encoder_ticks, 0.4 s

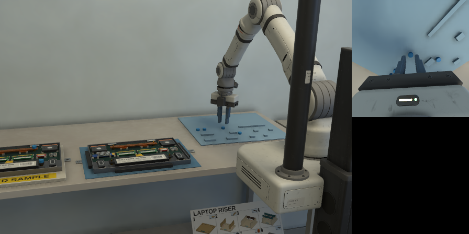R joints -4 48 93 0 39 51, 647 44 865, 1 0 -100, -73 -68 -1, 24. Torso joints 537. Base. Camera -994 756 1430, 91 -28 -30, -28 -96 1
2000,2589,3103,2051,2493,2627,24,537,0,0,2048

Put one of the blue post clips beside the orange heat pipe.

1998,2615,3101,2044,2472,2634,24,537,0,0,2048
